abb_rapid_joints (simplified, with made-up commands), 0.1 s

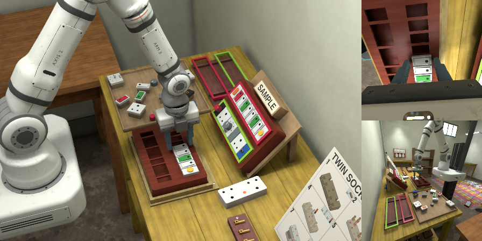R joints -8 31 129 -1 20 -82, 458 52 72, 0 0 -100, 100 0 0, 50. Torso joints 537. Base. Camera 177 -1162 1225, 18 74 -65, 96 -28 -6
MoveAbsJ [-7.6,31.1,128.9,-0.5,19.8,-82.2], v10, fine, tool0;
g_MoveTo 50.2;
Set_torso [536.6];
Set_base [0.0,0.0,0.0];

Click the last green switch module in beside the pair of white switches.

MoveAbsJ [-9.5,29.0,128.8,0.0,22.2,-75.2], v100, fine, tool0;
g_MoveTo 54.2;
Set_base [0.1,0.0,0.0];
